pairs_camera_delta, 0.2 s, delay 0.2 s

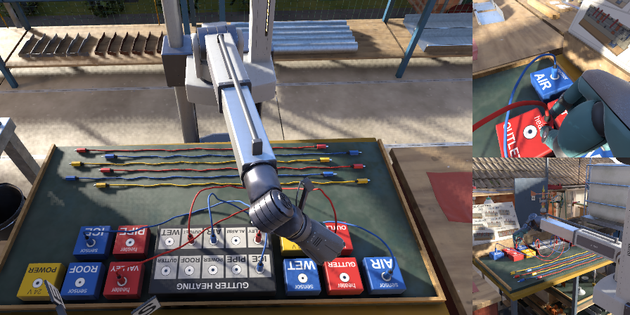R 229 193 806, 35 16 92, 72 59 -38, 0, tips 14 41 120, 16 63 122, 7 32 70, -8 29 64, -17 31 56. Base. Camera 849, 0 -64 -77

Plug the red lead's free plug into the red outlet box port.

position x=+10 y=-4 z=+10 rotation rx=-0.1 ry=-0.1 rz=+0.0 thumb thumb_x=+6 thumb_y=+29 thumb_z=-18 index index_x=+6 index_y=-37 index_z=-17 middle middle_x=+0 middle_y=+0 middle_z=+0 ring ring_x=+0 ring_y=+0 ring_z=-2 little little_x=+1 little_y=+0 little_z=+1 | base forward=+0 left=+0 turn_left=+0.0
